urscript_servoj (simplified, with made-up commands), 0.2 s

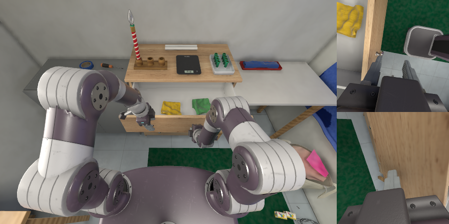R joints -6 9 84 87 -2 -42 -84, 422 -148 57, 66 9 -75, 75 0 66, 0. L joints -9 -2 46 103 28 29 -105, 375 86 203, 6 -24 -97, -100 0 -6, 50. Torso joints 737. Base. Head 0 55. Camera 14 0 825, 57 0 -82, 0 -100 0
right: servoj([-0.0995, 0.1609, 1.4740, 1.5131, -0.0308, -0.7325, -1.4736])
right: rq_move(255)
left: servoj([-0.1613, -0.0288, 0.8064, 1.8028, 0.4841, 0.5130, -1.8386])
left: rq_move(119)
set_torso([0.737])
set_base([0.000, 0.000, 0.0000])
set_head([0.0009, 0.9610])

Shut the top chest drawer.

right: servoj([-0.1016, 0.1615, 1.4728, 1.5121, -0.0280, -0.7317, -1.4742])
left: servoj([-0.1612, -0.0296, 0.8065, 1.8036, 0.4839, 0.5135, -1.8391])
set_head([0.0034, 0.9607])
